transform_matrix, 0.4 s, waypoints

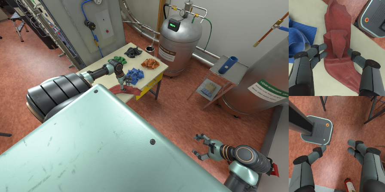R 322 -155 892, -5 42 -90, 96 25 7, 55, tips 0 -36 145, 12 35 147, -12 36 147. L 379 479 820, 6 -13 -99, -90 -44 0, 52, tips 0 35 145, 12 -34 146, -12 -34 147. Base. Head 40 60. Camera 103 44 1517, 38 32 -87, 64 -77 0
right matrix: -0.260 0.965 -0.045 0.322 0.869 0.254 0.425 -0.155 0.421 0.071 -0.904 0.892; gripper: 0.055; thumb: 0.000 -0.036 0.145; index: 0.012 0.035 0.147; middle: -0.012 0.036 0.147
left matrix: 0.435 -0.898 0.064 0.379 -0.889 -0.440 -0.127 0.479 0.142 -0.001 -0.990 0.820; gripper: 0.052; thumb: 0.000 0.035 0.145; index: 0.012 -0.034 0.146; middle: -0.012 -0.034 0.147
base: 0.000 0.000 0.000
head: 0.699 1.046

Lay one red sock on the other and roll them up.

right matrix: -0.271 0.961 -0.049 0.321 0.868 0.266 0.420 -0.155 0.417 0.071 -0.906 0.892; gripper: 0.054; index: 0.012 0.036 0.147; middle: -0.012 0.034 0.147
left matrix: 0.434 -0.898 0.063 0.379 -0.889 -0.439 -0.128 0.479 0.143 -0.001 -0.990 0.820; gripper: 0.044; thumb: 0.000 0.031 0.145; index: 0.012 -0.029 0.146; middle: -0.012 -0.028 0.146
head: 0.698 1.046
